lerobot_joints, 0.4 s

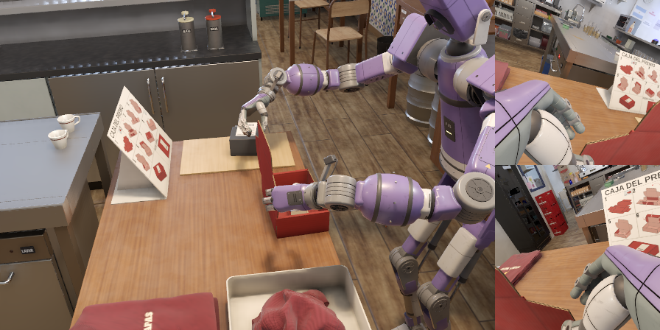R joints 48 53 -17 81 98 -53 18, 571 -288 1032, 8 81 -58, 99 -10 0, 29, tips 15 25 124, 21 69 125, 4 69 125, -12 70 121. L joints 72 41 -51 77 99 -43 23, 612 101 1031, -9 -81 -57, -99 11 0, 29, tips 15 -25 125, 21 -69 126, 4 -69 125, -13 -69 121. Torso joints 485. Base. Camera 930 1112 1764, -19 -84 -52, -96 26 -6
{"right_j1.pos": 47.7, "right_j2.pos": 52.6, "right_j3.pos": -16.6, "right_j4.pos": 81.4, "right_j5.pos": 98.2, "right_j6.pos": -53.2, "right_j7.pos": 17.5, "right_grip.pos": 31, "right_thumb_x.pos": 15.0, "right_thumb_y.pos": 24.7, "right_thumb_z.pos": 124.0, "right_index_x.pos": 20.9, "right_index_y.pos": 68.7, "right_index_z.pos": 125.2, "right_middle_x.pos": 3.9, "right_middle_y.pos": 69.4, "right_middle_z.pos": 125.4, "right_ring_x.pos": -12.3, "right_ring_y.pos": 69.7, "right_ring_z.pos": 121.5, "left_j1.pos": 71.6, "left_j2.pos": 40.8, "left_j3.pos": -50.6, "left_j4.pos": 77.2, "left_j5.pos": 99.1, "left_j6.pos": -42.6, "left_j7.pos": 22.8, "left_grip.pos": 31, "left_thumb_x.pos": 15.2, "left_thumb_y.pos": -24.7, "left_thumb_z.pos": 124.5, "left_index_x.pos": 21.0, "left_index_y.pos": -69.0, "left_index_z.pos": 125.6, "left_middle_x.pos": 4.0, "left_middle_y.pos": -69.2, "left_middle_z.pos": 125.2, "left_ring_x.pos": -12.7, "left_ring_y.pos": -69.0, "left_ring_z.pos": 121.5, "t1.pos": 485.3, "forward.pos": 0.0, "left.pos": 0.0, "turn_left.pos": 0.0}

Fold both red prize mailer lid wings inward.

{"right_j1.pos": 47.0, "right_j2.pos": 49.1, "right_j3.pos": -19.5, "right_j4.pos": 83.1, "right_j5.pos": 93.7, "right_j6.pos": -49.1, "right_j7.pos": 20.0, "right_grip.pos": 31, "right_thumb_x.pos": 15.1, "right_thumb_y.pos": 24.5, "right_thumb_z.pos": 124.0, "right_index_x.pos": 20.9, "right_index_y.pos": 68.7, "right_index_z.pos": 125.0, "right_middle_x.pos": 3.9, "right_middle_y.pos": 69.5, "right_middle_z.pos": 125.4, "right_ring_x.pos": -12.3, "right_ring_y.pos": 69.7, "right_ring_z.pos": 121.5, "left_j1.pos": 70.1, "left_j2.pos": 37.3, "left_j3.pos": -52.8, "left_j4.pos": 77.4, "left_j5.pos": 94.7, "left_j6.pos": -38.7, "left_j7.pos": 25.6, "left_grip.pos": 30, "left_thumb_x.pos": 15.1, "left_thumb_y.pos": -25.4, "left_thumb_z.pos": 124.5, "left_index_x.pos": 21.7, "left_index_y.pos": -69.1, "left_index_z.pos": 125.6, "left_middle_x.pos": 4.0, "left_middle_y.pos": -69.9, "left_middle_z.pos": 125.2, "left_ring_x.pos": -12.7, "left_ring_y.pos": -69.4, "left_ring_z.pos": 121.5, "t1.pos": 485.3, "forward.pos": 0.0, "left.pos": 0.0, "turn_left.pos": 0.0}
